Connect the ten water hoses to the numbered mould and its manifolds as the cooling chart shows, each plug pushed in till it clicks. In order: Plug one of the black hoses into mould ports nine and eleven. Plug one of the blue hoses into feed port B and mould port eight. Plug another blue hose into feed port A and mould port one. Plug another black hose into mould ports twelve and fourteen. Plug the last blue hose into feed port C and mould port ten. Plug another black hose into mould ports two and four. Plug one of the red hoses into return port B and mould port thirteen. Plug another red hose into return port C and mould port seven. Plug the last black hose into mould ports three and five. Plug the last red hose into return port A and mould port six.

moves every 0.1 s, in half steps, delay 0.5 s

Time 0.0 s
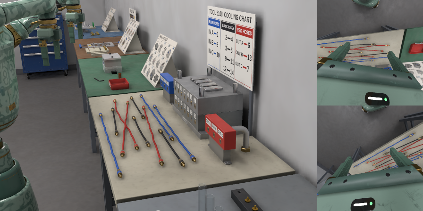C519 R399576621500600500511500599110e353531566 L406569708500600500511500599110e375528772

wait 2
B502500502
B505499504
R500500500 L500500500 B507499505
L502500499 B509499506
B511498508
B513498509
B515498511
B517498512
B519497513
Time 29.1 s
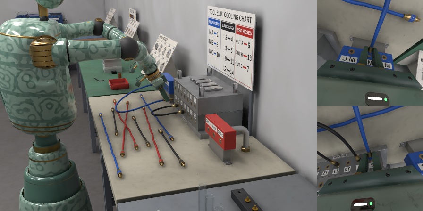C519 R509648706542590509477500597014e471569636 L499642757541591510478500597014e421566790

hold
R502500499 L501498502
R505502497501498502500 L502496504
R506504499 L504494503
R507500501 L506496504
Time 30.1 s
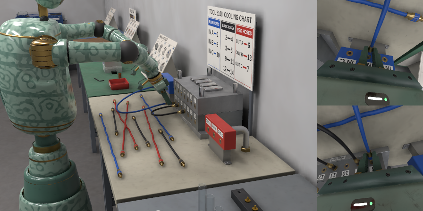C519 R511650706541591510477500597014e471571636 L500643758541591510477500597014e421566789

R534500506 L533500509
R537500507 L536500510
R534502506
R519500502 L519500507
R509500500 L508500503
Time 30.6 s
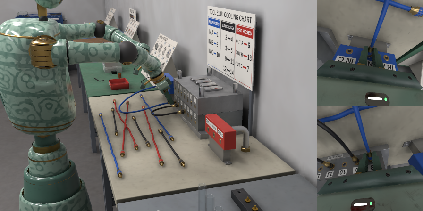C519 R514650707540591510476500597014e470573639 L503643758540591509477500597014e423567787

R501500497 L501500502
R496500495 L496500500
R494500496 L493498499
R494500496
hold
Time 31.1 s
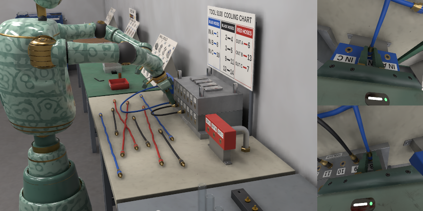C519 R516650707540591510476500597014e470573639 L504643758539591510477500597014e424567786

hold
R496500497498502501512 L496498500500500500512
R497496495 L496494500
R489474490500504500500 L487474500500498500500
R481456483500508500500 L477456498500492500500
R483466464500518500500 L475464503500482500500
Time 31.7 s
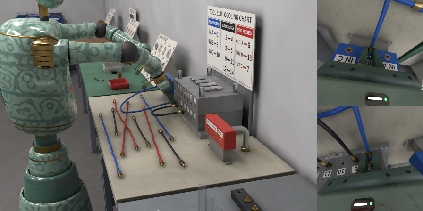C519 R516650707541590511476500597014e470572638 L504643759541591510478500597014e423567787

R490486447500530500500 L477486508500472500500
R497498437500536500500 L479500512500466500500
R499500436500538500500e506496466 L482502513500464500500
R497500437500536500500 L480502514500466500500
R497500437500536500500 L480500514501466502500
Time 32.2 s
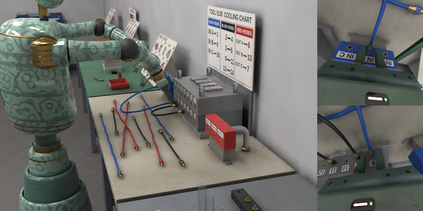C519 R513644704542590508481500598026e471566634 L501637758541590511473500596026e421563790

R497500437500536500500 L480500514501464502500
R498500439500536500500 L479502512500466500500
R498500439500536500500 L479504512500466500500
R497500437498536501500 L480508514500466500500
R495502438498536501500 L480512514500466500500
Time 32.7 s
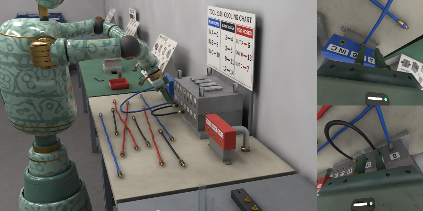C519 R512644687542590494514500599026e473564625 L495637762535591524444500583026e421562789

R496504440500536500500 L480514514502466499500
R495506438500536500500 L479514512502466499500
R495506438500536500500 L479514512500466500500
R495508438500536500500 L479514512500466500500
R495508438500536500500 L479514512500466500500
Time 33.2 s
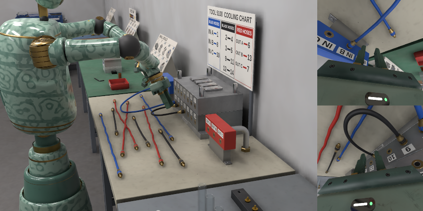C519 R512644670537591480547500588026e474563617 L490638766525591534420500560026e422562788

R497508437500536500500 L479514512500466500500
R496508440500536500500 L479514512500466500500
R496508440500536500500 L478514515500466500500
R496506440500536500497 L478514515500466500497
R495506438500536500500 L479514512500466500500
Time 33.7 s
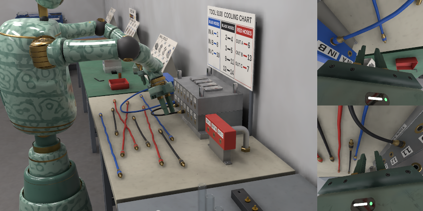C519 R511646653528591469575500566026e473564608 L484642770513590541405500530026e423565787

R496508440500534500500 L478514510500466500500
R496506449498530501500 L483512510500470500500
R497504461498524501500 L486510509500478500500
R499502478500514500500 L492506506500488500500
L496500502
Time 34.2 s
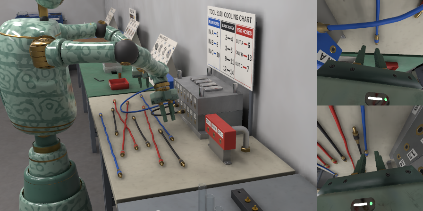C519 R510648636516591461593500537023e472565599 L479647773499590543400501498026e424568787

hold
hold
hold
hold
R505520502500492500500 L499518498
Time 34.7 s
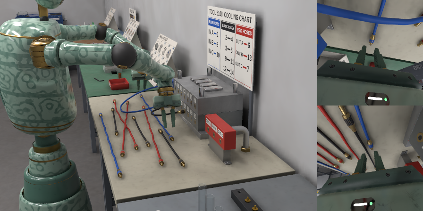C519 R510650626506591458599500516023e471566595 L475649776491590542403500477023e424570787

R508542503500486500500 L498538496500498500500
R508546503500488500500 L496544497
R505538502 L497536499
R505520502 L499520498
R508506503 L500506500
R505508502 L498508501
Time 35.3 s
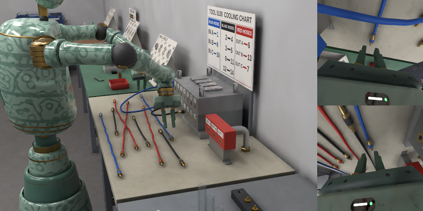C519 R510653626508591459598500520023e471569596 L475652775490590542403500477023e424573786

R502514499 L498514501
L499510498
R498502501
Re498506496
hold
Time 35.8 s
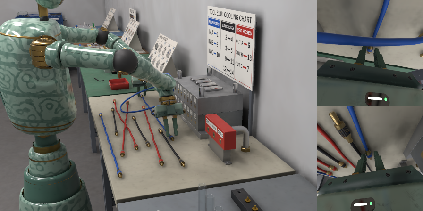C519 R513660627509591459597501523023e471573599 L475659775490590542403500476023e425576784

hold
R499498498499498498477 L500498500500500500477
hold
R500500500500500500500
R500500500
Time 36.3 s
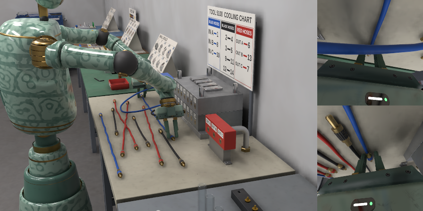C519 R513662627509591459597500523023e471575599 L475661775490590542403500476023e425577784

hold
hold
R499476498 L498480501
R495454498 L495462498
R471454494 L472460493e483478521
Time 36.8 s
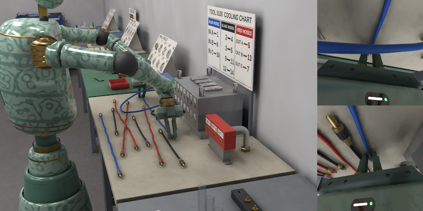C519 R513662627510591459597500524014e471575599 L475661775490590542403500476014e425577784

R445468486 L446468488e470482534
R424482480 L423482483
R413494479 L413494479
R408500479 L408498479
R406502478 L408500479
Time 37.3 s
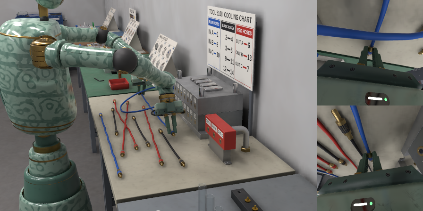C519 R510655627511591459597500524014e471570595 L473655774491590542403501477014e423573787

R406500478 L407500480
R413496479 L414498481499500503500
R441482492499492503500 L442484494499508503500
R476470509499482503500 L477474508501518502500
R507470525498474501500 L508476523501526502500
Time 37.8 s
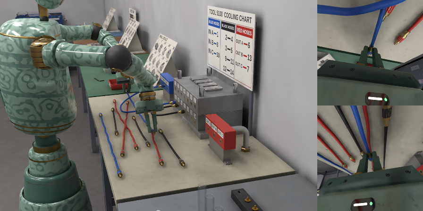C519 R487653621511591459597499525014e466566582 L450652769491590542403501477014e413571796

R527476538500468500500 L530484530501532502500
R534480544500466500500 L539488530500536500500
R536480547500464500500 L541488527500536500500
R533480551500464500500 L540488523500536500500
R532480554500464500500 L541486521502536499500
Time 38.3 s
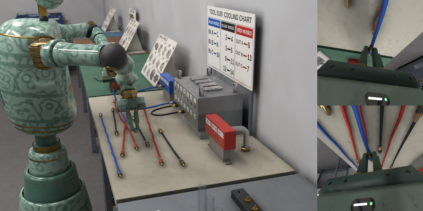C519 R475647621515591460593500536014e465563580 L439648769495590542401500489014e406567801

R531480556500464500500 L542486518501536497500
R530480559500464500500 L543488515499536498500
R529480561502464499500 L543488511500536500500
R528480564502466499500 L543488506500536500500
R527480567500466500500 L546488503500536500500
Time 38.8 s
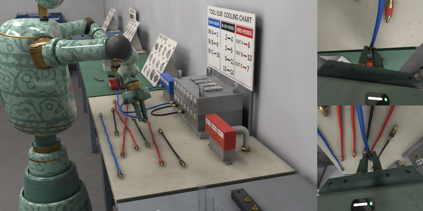C519 R485642635527590467576501565014e468558589 L450645776509590542403499523014e403563803

R527478571499464498500 L546486503500536500500
R525478577502464499500 L546486498500536500500
R524480579502464499500 L546488494499536498500
R524480579500464500500e505504544 L547488491499536498500
R524480584500464500500e504506547 L548486489500536500500
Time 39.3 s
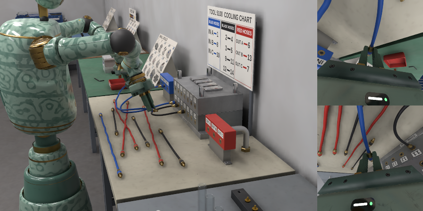C519 R493637652537590478550501587014e471554600 L462642779523590536417499555014e402561803

R523480586502464499500 L547486487500536500500
R521480587502464499500 L548488484500536500500
R521480592500464500500 L549488481499534498500
R521482592500466500500 L550488479499534498500
R520490584502468499500 L546498480500532500500
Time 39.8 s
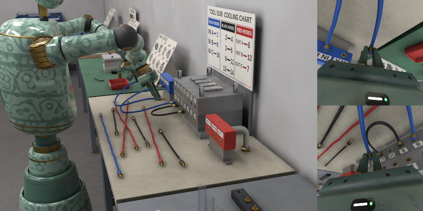C519 R500632675542590492517501599014e472553612 L476639777534591526440499580014e404560802

R520504570502474499500 L542510482500526500500
R521522545502484499500 L533526491500516500500
R519534522502492499500 L523534498
R511524508 L511524499500502500500
hold
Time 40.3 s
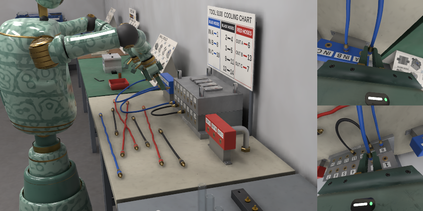C519 R506627699542590506484501599014e472554628 L489637773540591513470499595014e409559798

hold
hold
R499500498
hold
hold
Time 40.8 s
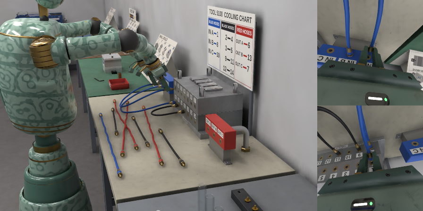C519 R510633706542590510476500597014e471560633 L495643771541591510477499597014e414563796

hold
R504496500 L505496502
R511496499 L512496506499502498500
R512496503 L513496505
R513498505 L515498504
R517498503 L517500503
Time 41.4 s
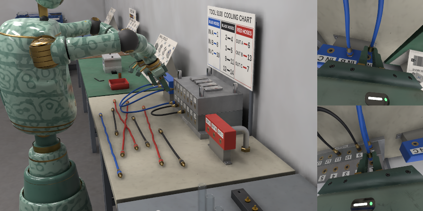C519 R510633706542590510477500597014e471560633 L495643771541591510477499597014e414563796

R523498502 L523500507
R531500505 L533500509
R534500506 L536500510
R534500506 L533500509
R527500505 L523500507
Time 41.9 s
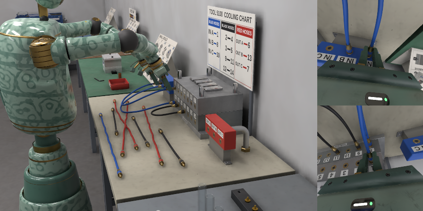C519 R513633707542590510477500597014e471561635 L498642772541591509478500598014e415564794

R514500502 L515500504
R504500500 L505500502
R497500499 L498500501
R494500496 L496500500
R494498496499500498500 L495500498501500497500
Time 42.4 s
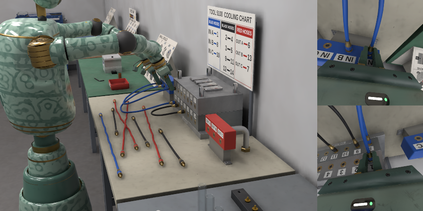C519 R515633707540591510477500597014e470562637 L501642773539592509478500597014e418565792

R494498496
hold
hold
R496498497500500500512 L497498499500500500512
R496494497 L497494499
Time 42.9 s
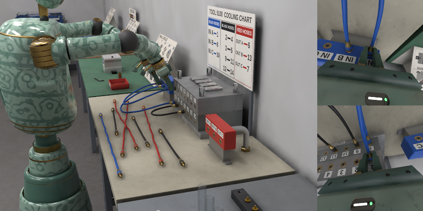C519 R515633707542590511476500597014e471561635 L501643773542590509478500598014e416564794

R486474489498504501500 L488472493500498500500
R477454480498510501500 L478452482500492500500
R478466462501522502500 L477462466500480500500
R485492445501532502500 L484482452501468502500
R492510437500536500500 L490492445501462502500
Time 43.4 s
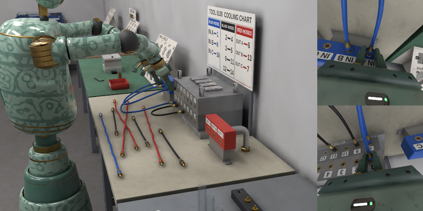C519 R515632707543590511476500597026e471561635 L500642773542590510477500597026e416564794

R493518435500538500500 L491494444500462500500
R490520436500538500500 L490494445500462500500
R488520437500538500500e505510473 L487492444500462500500
R491520438500538500500 L487492444498464501500
R491522438500538500500 L490494445498464501500
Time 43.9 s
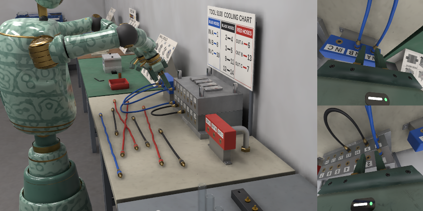C519 R511627696543590501498500600026e472554628 L496635763538590519457499590026e419558791

R488522437498538501500 L490494445500462500500
R488522437498538501500 L487494444500462500500
R491520438500538500500 L487494444500464500500
R491520438500538500497 L488494446500464500497
R489522439501536502500 L488492446500462500497
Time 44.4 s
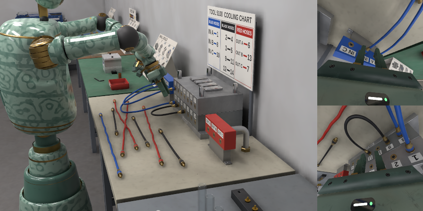C519 R508633678541590486534499594026e473555620 L493633748529590531427500569026e429556779

R489522439500536500500 L488492446500462500500
R490520436500538500500 L487494444500464500500
R489520439500538500500 L487494444500464500500
R489520439500538500500 L488494446498462501500
R489520439500538500500 L490494445498462501500
